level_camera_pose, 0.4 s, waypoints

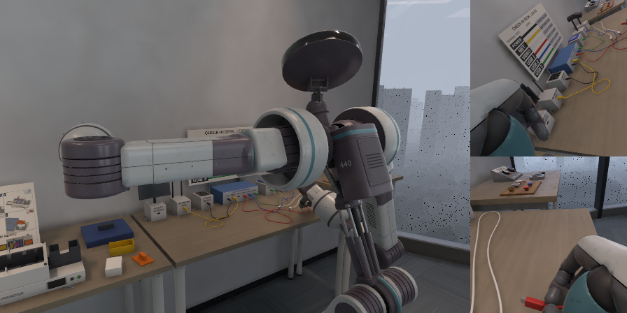R 404 601 1634, -27 82 50, 91 4 42, 0, tips 24 46 134, 28 65 136, 9 56 78. L -407 339 1128, 0 98 18, -31 17 -94, 9, tips 24 -38 133, 26 -80 135, 9 -54 93. Base. Camera 1425, 0 18 98, 100 0 0
R601650659473582550591504542000t500500500i500500500m500500500 L398585532500598518469517406009t500500500i500500500m500500500 B500500500

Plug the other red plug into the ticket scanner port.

R601646659473582550591504542000t501506497i501494496 Lt500501500i499500500
